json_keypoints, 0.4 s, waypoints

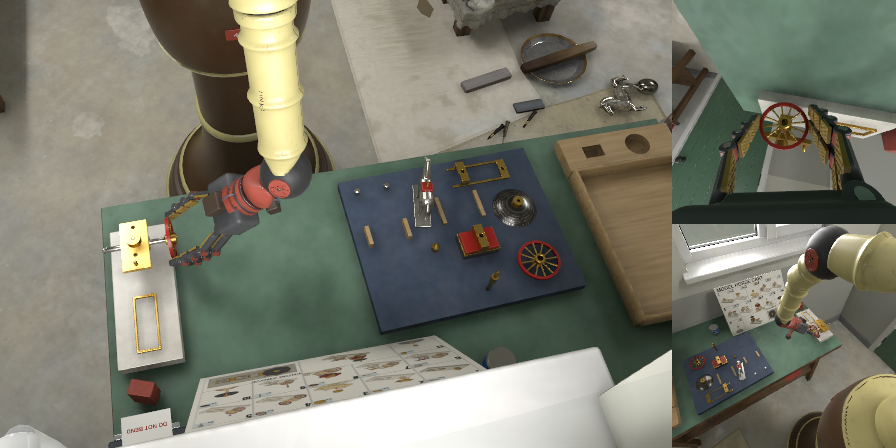R 560 -190 71, -13 -70 -70, 98 2 -21, 78. Camera 1151 -96 1126, -46 16 -88, 26 97 4
{"arm": {"points": [576.3, -105.8, 155.0, 512.5, -190.9, 81.0, 608.3, -188.5, 60.5]}}

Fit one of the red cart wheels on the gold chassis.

{"arm": {"points": [576.1, -115.7, 154.5, 517.7, -200.8, 79.4, 602.8, -198.7, 61.3]}}
